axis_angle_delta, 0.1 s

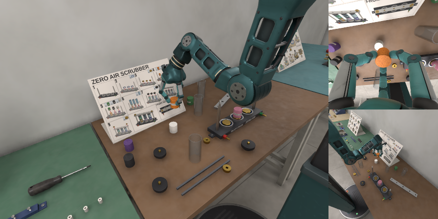R 431 41 958, 1 1 -100, -63 -78 -1, 33, tips 0 -25 152, 22 13 152, -21 12 152. Base. Camera -113 436 1336, 72 -45 -53, -57 -82 -8

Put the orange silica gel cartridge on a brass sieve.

position: -1.3 -3.4 2.1; rotation: -0.04 0.07 -1.00 6.0; gripper: 1.8; thumb: 0.0 0.8 -0.3; index: -1.0 -0.7 -0.4; middle: 1.0 -0.6 -0.4
base: 0.0 0.0 0.0
